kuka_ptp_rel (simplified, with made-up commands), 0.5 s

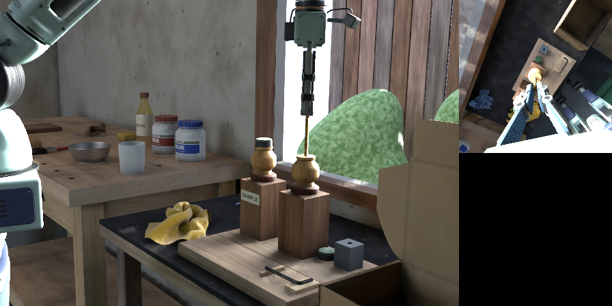R joints 16 41 30 64 -19 80 -137, 630 1 1141, 0 1 -100, -53 -85 -1, 11. Torso joints 428. Base. Camera 37 -978 1260, 39 90 -19, 92 -39 1

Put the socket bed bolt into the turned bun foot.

PTP_REL {A1 0.41, A2 1.58, A3 -0.67, A4 4.89, A5 -0.75, A6 -6.20, A7 0.87}
GRIP(0.4)
